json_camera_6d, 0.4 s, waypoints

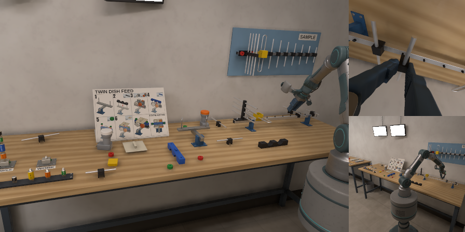R 798 -48 1802, -23 65 73, -94 5 -34, 20. Base. Camera 631, 5 -94 -33
{"arm": {"position": [0.798, -0.048, 1.802], "rotation": [0.260, 0.758, -0.598, -0.938, 0.053, -0.342], "gripper": 0.020}, "base": [0.000, 0.000, 0.000]}

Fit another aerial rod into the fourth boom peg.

{"arm": {"position": [0.805, -0.029, 1.814], "rotation": [0.264, 0.752, -0.604, -0.935, 0.046, -0.351], "gripper": 0.011}, "base": [0.000, 0.000, 0.000]}
